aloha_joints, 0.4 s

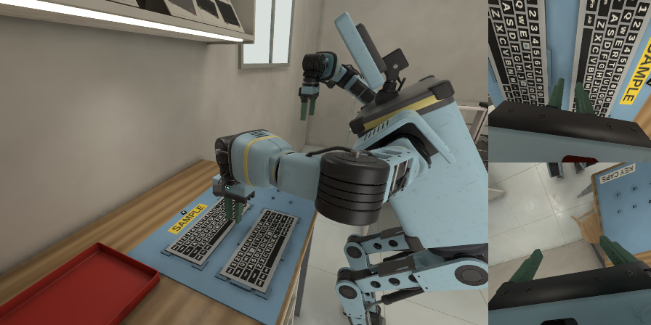R joints 155 26 -87 104 -59 99 -100, 424 -81 251, 0 0 -100, 0 100 0, 110. L joints -14 103 44 107 98 -84 -68, 452 464 50, -1 0 -100, 100 -6 -1, 22. Torso joints 303. Base. Camera 145 928 462, 47 -79 -40, -86 -51 1
[-0.237, 1.797, 0.775, 1.865, 1.708, -1.474, -1.179, 0.20, 2.697, 0.460, -1.526, 1.808, -1.032, 1.722, -1.741, 1.00, 0.303, 0.000, 0.000, 0.000]

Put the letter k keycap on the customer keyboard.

[-0.502, 2.162, 0.833, 1.334, 1.921, -1.325, -1.586, 0.20, 2.697, 0.461, -1.526, 1.807, -1.031, 1.722, -1.741, 1.00, 0.303, 0.000, 0.000, 0.000]
